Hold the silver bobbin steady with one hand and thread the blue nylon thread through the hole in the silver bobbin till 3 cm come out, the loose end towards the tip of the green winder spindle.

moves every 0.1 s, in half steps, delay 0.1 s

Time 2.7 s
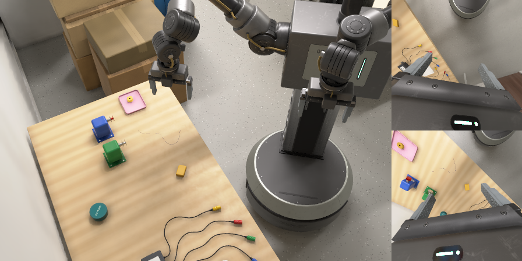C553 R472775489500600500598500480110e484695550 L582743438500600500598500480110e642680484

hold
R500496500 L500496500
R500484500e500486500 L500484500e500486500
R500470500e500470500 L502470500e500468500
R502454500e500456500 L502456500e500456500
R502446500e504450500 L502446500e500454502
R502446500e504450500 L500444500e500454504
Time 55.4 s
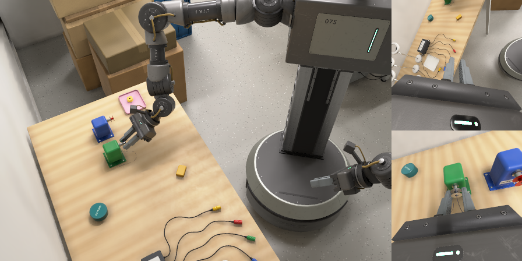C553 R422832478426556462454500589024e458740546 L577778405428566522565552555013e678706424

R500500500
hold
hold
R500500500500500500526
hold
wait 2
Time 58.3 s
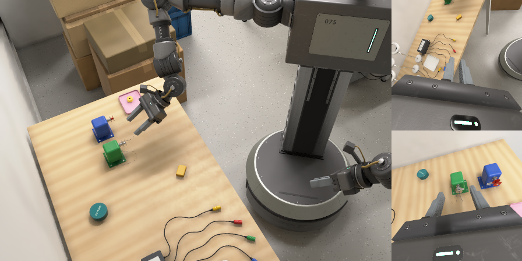C553 R433812484426556462454500589060e460732563 L577778405428566522565552555013e678706424

hold
hold
hold
hold
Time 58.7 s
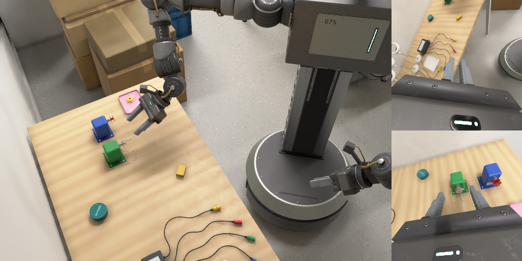C553 R433812484426556462454500589060e460732563 L577778405428566522565552555013e678706424

done
